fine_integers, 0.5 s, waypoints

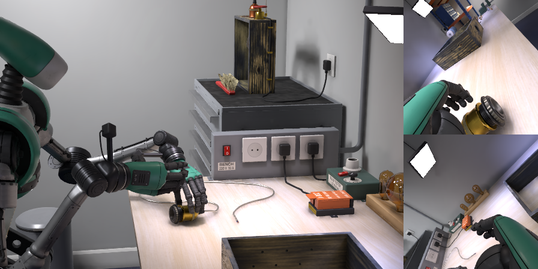R 446 -229 1024, 29 95 -8, 94 -30 -16, 96, tips 15 -12 123, 21 106 124, 4 106 125, -13 107 122, -28 104 102. L 550 71 799, 12 -24 -96, -30 92 -26, 72, tips 15 -4 125, 21 -91 126, 4 -90 125, -12 -91 122, -27 -89 109. Camera 309 -1719 1455, 15 96 -24, 99 -16 0
44573,-22910,102364,-15446,-9582,-12620,9600,1492,-1201,12307,2112,10563,12425,393,10631,12533,-1256,10666,12163,-2814,10435,10223,54951,7069,79907,-4925,29960,-3888,7195,1509,-354,12471,2102,-9054,12557,409,-9044,12530,-1247,-9094,12156,-2706,-8909,10915

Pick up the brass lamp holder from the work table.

44562,-22894,102373,-15442,-9583,-12623,9600,1492,-1200,12307,2112,10562,12425,393,10631,12533,-1256,10666,12164,-2814,10435,10224,54981,7162,78306,-4928,29945,-3887,7224,1520,-322,12469,2098,-9058,12555,407,-9107,12530,-1251,-9075,12157,-2798,-9263,10767
